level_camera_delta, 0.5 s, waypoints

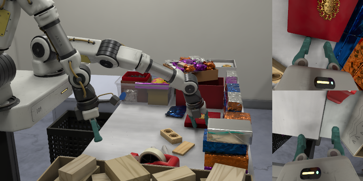R -136 471 1011, 20 98 3, 18 -1 -98, 72. L 247 571 1294, 30 93 23, 94 -25 -22, 35. Camera 605, -1 31 95, 100 2 0

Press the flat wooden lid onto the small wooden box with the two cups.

R499500500 L459467418509528510537
